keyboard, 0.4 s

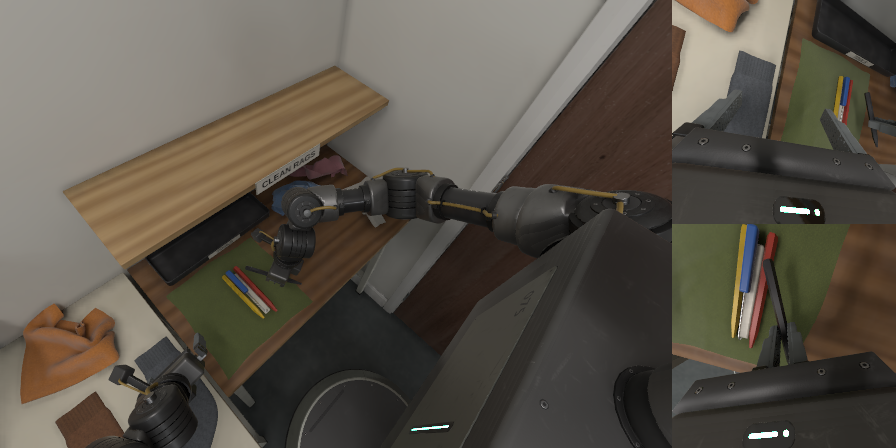R -59 804 371, -24 97 6, 25 0 97, 12. L -239 749 138, -28 79 55, 66 -26 71, 110. Camera 868, 11 82 56, 99 -13 0

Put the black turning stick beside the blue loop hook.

R> a29 s17 e14 x12
